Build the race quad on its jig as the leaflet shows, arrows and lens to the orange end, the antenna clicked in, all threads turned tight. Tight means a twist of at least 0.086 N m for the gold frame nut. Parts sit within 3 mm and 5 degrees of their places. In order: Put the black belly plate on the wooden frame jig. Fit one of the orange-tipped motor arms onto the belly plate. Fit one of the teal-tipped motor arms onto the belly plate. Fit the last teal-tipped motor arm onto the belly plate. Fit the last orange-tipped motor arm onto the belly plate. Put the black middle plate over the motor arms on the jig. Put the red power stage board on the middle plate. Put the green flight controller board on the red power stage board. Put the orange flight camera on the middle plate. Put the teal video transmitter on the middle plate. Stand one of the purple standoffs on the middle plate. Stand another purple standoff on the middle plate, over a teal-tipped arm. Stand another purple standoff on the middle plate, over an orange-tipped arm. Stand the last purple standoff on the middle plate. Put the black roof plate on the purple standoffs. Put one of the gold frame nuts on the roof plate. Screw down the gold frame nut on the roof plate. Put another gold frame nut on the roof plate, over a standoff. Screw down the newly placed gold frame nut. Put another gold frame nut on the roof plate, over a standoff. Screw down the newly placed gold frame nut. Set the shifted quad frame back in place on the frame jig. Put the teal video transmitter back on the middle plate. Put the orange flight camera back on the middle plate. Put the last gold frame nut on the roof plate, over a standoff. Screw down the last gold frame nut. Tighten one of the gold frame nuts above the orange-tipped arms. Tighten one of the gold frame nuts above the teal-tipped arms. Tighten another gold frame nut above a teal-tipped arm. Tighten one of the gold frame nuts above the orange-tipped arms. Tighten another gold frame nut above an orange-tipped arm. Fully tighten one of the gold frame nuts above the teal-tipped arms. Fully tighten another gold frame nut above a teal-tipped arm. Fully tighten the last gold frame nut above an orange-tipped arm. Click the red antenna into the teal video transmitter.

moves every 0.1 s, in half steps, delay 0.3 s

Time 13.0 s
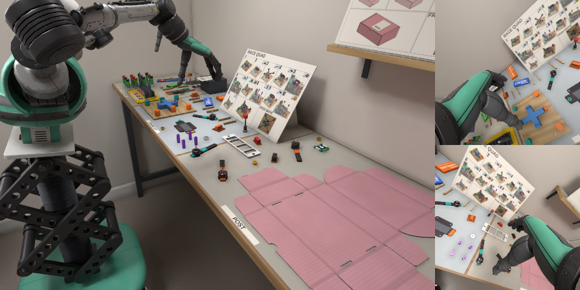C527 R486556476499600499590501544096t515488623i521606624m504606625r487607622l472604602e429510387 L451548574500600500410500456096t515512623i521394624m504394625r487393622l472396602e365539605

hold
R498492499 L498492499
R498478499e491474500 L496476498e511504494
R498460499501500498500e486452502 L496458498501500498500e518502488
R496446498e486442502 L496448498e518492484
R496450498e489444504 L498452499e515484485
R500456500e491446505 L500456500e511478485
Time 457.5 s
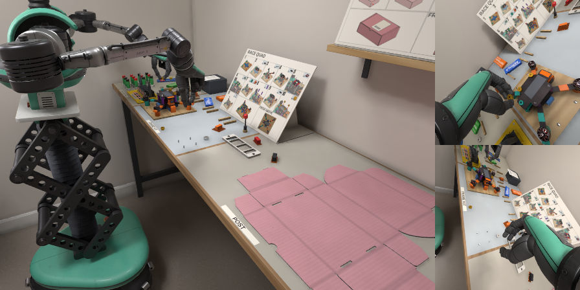C527 R477573476500600500521500598023t515528624i523566625m506566625r490541566l479539560e410527398 L436584590501600501401502488007t514465624i523442625m506445624r490457556l478458551e340526637

L505528455498508499500
L502540479498504499500
L499538493
L498526499
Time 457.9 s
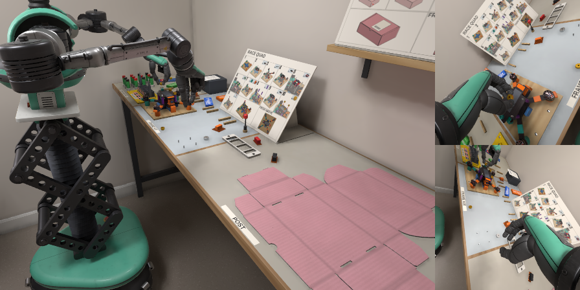C527 R477573476500600500521500598023t515528624i523566625m506566625r490541566l479539560e410527398 L438585571502600502400502499007t514465624i523442625m506445624r490457556l478458551e354526634

L499514502
hold
hold
hold
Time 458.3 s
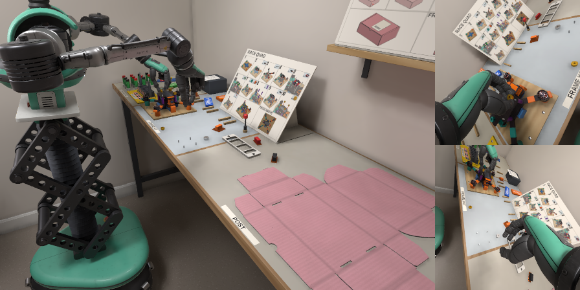C527 R477573476500600500521500598023t515528624i523566625m506566625r490541566l479539560e410527398 L438592570502600501400502500007t514465624i523442625m506445624r490457556l478458551e357530633

hold
L500498500
hold
L500498500
L500498500
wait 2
L500504500498500499500
L499510502499500497500
L499514502499500497500
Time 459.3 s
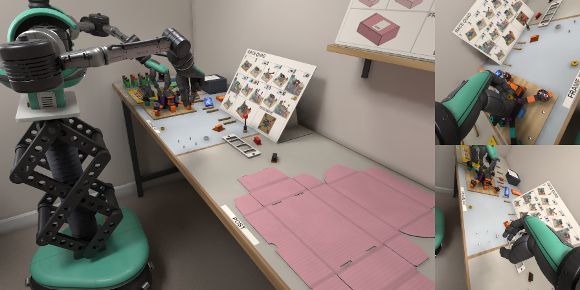C527 R477573476500600500521500598023t515528624i523566625m506566625r490541566l479539560e410527398 L438592570502600501400502500007t514465624i523442625m506445624r490457556l478458551e356530633

L498514499t501490497i499507498m500504499
L500514500
L500512500
hold
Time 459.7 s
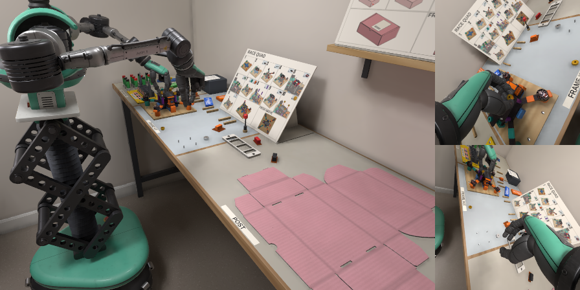C527 R477573476500600500521500598023t515528624i523566625m506566625r490541566l479539560e410527398 L438595570503600500400503500007t514465624i523442625m506445624r490457556l478458551e356531633

hold
L502500501500520504500
L504502500501544507500e491480504
L503502499500562504500e492466503
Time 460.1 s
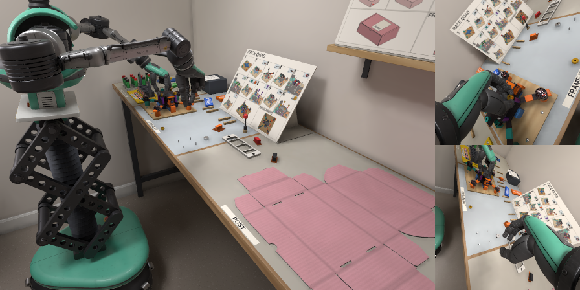C527 R477573476500600500521500598023t515528624i523566625m506566625r490541566l479539560e410527398 L438596570503600500400503500007t515465624i524442625m506444625r490457556l478458551e356533633

L501502498501574503500
L501502498499578502500
L501500498498578499500
L501500498498576499500e516508495
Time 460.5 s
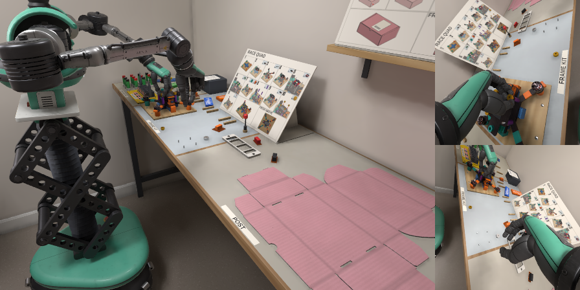C527 R476573476500600500521500598023t515528624i523566625m506566625r490541566l479539560e410527398 L438597570500600500406500534006t515465624i524443625m506445625r490457556l478458551e354529633

L502500496500582500500
L500500496500590500500e543526482
L500500496498596499500
L500500496500600500500
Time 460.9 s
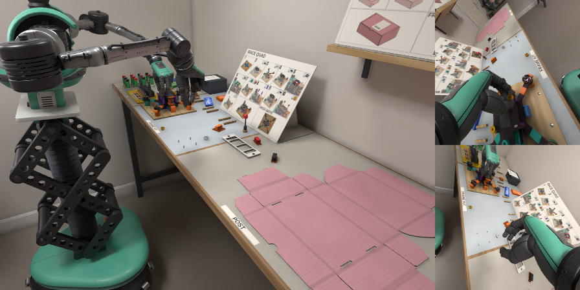C527 R476573476500600500521500598023t515528624i523566625m506566625r490541566l479539560e410527398 L439597570500600500439500579006t515465624i524443625m506445625r490457556l478458551e356527633

L498500495500604500500e576518454
L498500495500604500500
L498500495502604501500e577502439
L496500495502604501500
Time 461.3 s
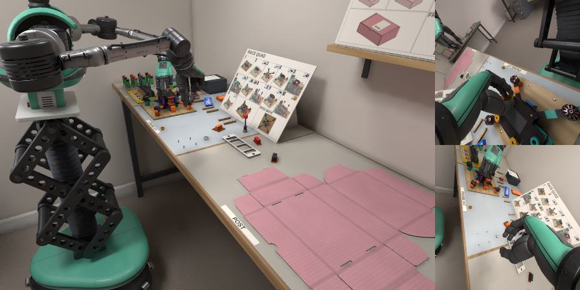C527 R476573476500600500521500598023t515528624i523566625m506566625r490541566l479539560e410527398 L439597570501600500505500600007t515466624i524443625m506446625r490457556l478458551e367533628

L496498495502594501500
L496500495502572501500e545494454
L497500496502546501500t499488497m500502499
L497498496504522502500i499505498m500502499
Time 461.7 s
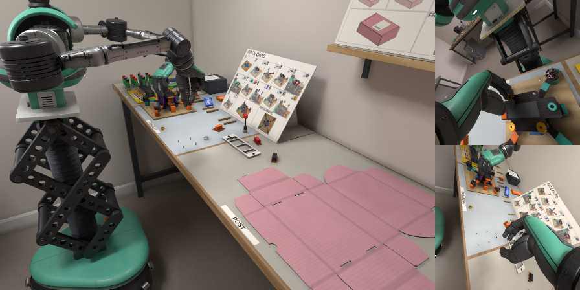C527 R477573476500600500521500598023t515528624i523566625m506566625r490541566l479539560e410527398 L438597569501600499572500570006t516466624i524443625m506446625r490457556l478458551e382534616

hold
hold
Lt499489496i499505498m500502499
L496498498t500491498i499504499
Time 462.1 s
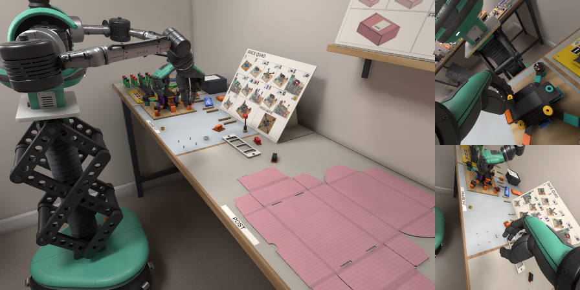C527 R477573476500600500521500598023t515528624i523566625m506566625r490541566l479539560e410527398 L438597569500600500588500547004t515465625i524444625m506448624r489457556l478458551e388533609

L499498502t500497499i500502500m500501500
L500498504500498500500t500499500i500500499m500499500
L500498504500478500500t500502500i500498500
L500498504500454500500t500502500i500498500m500498500
L498498504500426500500t500503500i500498500m500498500e458502546
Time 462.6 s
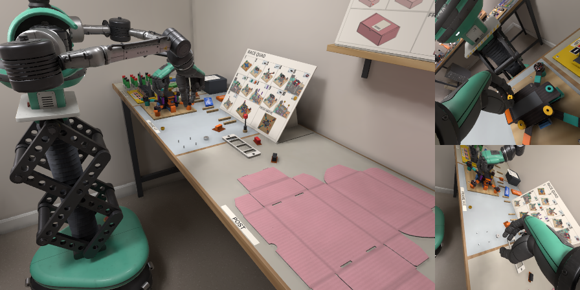C527 R477573476500600500521500598023t515528624i523566625m506566625r490541566l479539560e410527398 L438597569500600500588500547003t515464625i523445625m506448624r489457556l478458551e389533609

L499498502500404500500t501505500i500495500m500493500r500501501l500501501
L499496502500392500500t501506500i500491500m500489500r500502504l501503503e424496566
L499498502500390500500i500494500m500489500r500501503l500501504
L497498501500390500500t500502500m501495501r500501506l500501503
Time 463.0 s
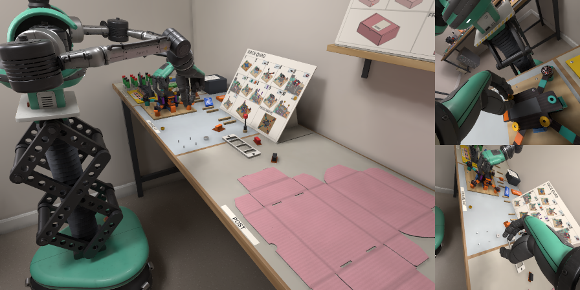C527 R477573476500600500521500598023t515528624i523566625m506566625r490541566l479539560e410527398 L439597569500600500569500572009t514467625i524441625m506445624r489457556l478458551e383534615

L498498499500392500500l500500505e422478545
L498498499498402499500r500501505
L498498499498410499500m500501500r500500502l501500504e456454520
L498502499500418500500r500500502
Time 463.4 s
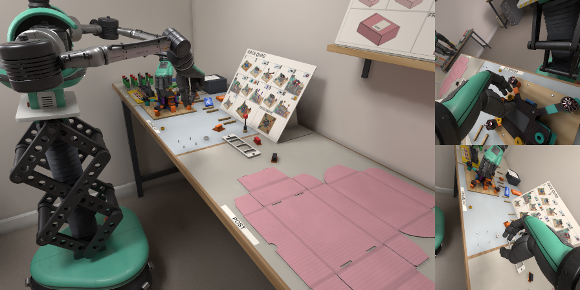C527 R477573476500600500521500598023t515528624i523566625m506566625r490541566l479539560e410527398 L439596570500600501497499600023t515472625i524434625m506434625r490459560l478460554e367533628

L500500500500426500500
L498498499500432500500e491456500
L497500501500434500500
L498500499500430500500
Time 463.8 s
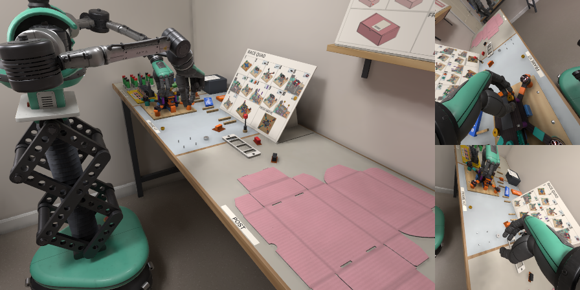C527 R476573476500600500521500598023t515528624i523566625m506566625r490541566l479539560e410527398 L438596570500600501435499576023t515472625i524434625m507435625r490460565l479461559e357524632

L500500500500424500500
L502498501501416498500
L502498501501404498500e548518482
L502498501501394498500
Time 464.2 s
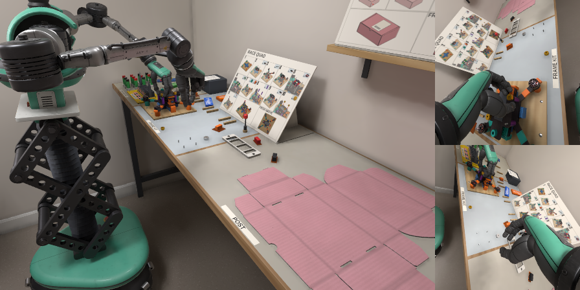C527 R477573476500600500521500598023t515528624i523566625m506566625r490541566l479539560e410526398 L438596570499600500406499535023t515472625i524434625m507435625r490460566l479461560e356519632

L500500500501390498500e586514453
L500500500500398500500
L500500500502420501500
L498500499501446503500
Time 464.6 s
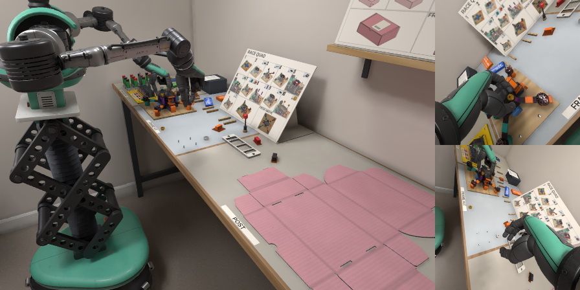C527 R476573476500600500521500598023t515528624i523566625m506566625r490541566l479539560e410527398 L438596570500600499405500468023t515472625i524434625m506435625r490460566l479461560e366524629

L498504499501474503500
hold
L499502502
L499502502500500500500
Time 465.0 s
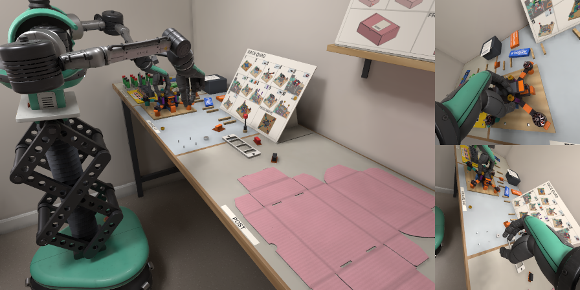C527 R477573476500600500521500598023t515528624i523566625m506566625r490541566l479539560e410527398 L438596570501600500439500421023t515472625i524434625m506435625r490460566l479461560e378527620

L500500500
hold
hold
hold
